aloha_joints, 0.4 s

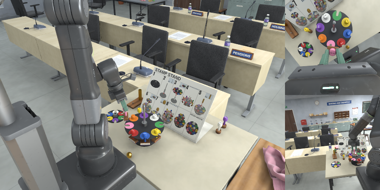R joints -47 8 132 -24 37 92, 306 96 227, 23 -12 -97, -45 -89 0, 24. Torso joints 524. Base. Camera -223 -562 850, 59 59 -55, 70 -71 -2
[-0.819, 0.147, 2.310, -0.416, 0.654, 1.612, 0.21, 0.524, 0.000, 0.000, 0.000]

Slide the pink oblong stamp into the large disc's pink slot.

[-0.874, 0.475, 2.420, -0.883, 0.315, 2.273, 0.00, 0.524, 0.000, 0.000, 0.000]
